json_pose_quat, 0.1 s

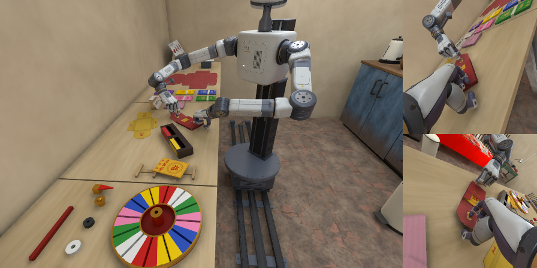R 564 -208 18, -1 7 -100, -11 99 7, 24, tips 16 20 123, 16 74 121, 6 45 63, -10 43 56, -22 42 51. L 522 0 6, 3 -26 -97, -9 96 -26, 12, tips 17 -28 106, 17 -66 107, 6 -43 74, -10 -40 66, -22 -39 60. Base. Camera 1077 698 525, -52 -66 -54, -77 64 -4
{"right": {"position": [0.564, -0.208, 0.018], "rotation": [0.001, 0.056, -0.998, -0.037], "gripper": 0.024, "thumb": [0.016, 0.020, 0.123], "index": [0.016, 0.074, 0.121], "middle": [0.006, 0.045, 0.063], "ring": [-0.010, 0.043, 0.056], "little": [-0.022, 0.042, 0.051]}, "left": {"position": [0.522, 0.000, 0.006], "rotation": [0.009, -0.044, 0.991, -0.129], "gripper": 0.012, "thumb": [0.017, -0.028, 0.106], "index": [0.017, -0.066, 0.107], "middle": [0.006, -0.043, 0.074], "ring": [-0.010, -0.040, 0.066], "little": [-0.022, -0.039, 0.060]}, "base": [0.000, 0.000, 0.000]}

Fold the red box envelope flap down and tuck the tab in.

{"right": {"gripper": 0.025, "thumb": [0.016, 0.020, 0.122], "index": [0.016, 0.074, 0.122], "middle": [0.006, 0.045, 0.064]}, "left": {"position": [0.522, 0.002, -0.001], "rotation": [0.008, -0.044, 0.991, -0.124], "thumb": [0.017, -0.029, 0.106], "index": [0.017, -0.065, 0.109], "ring": [-0.010, -0.041, 0.065], "little": [-0.021, -0.039, 0.059]}}
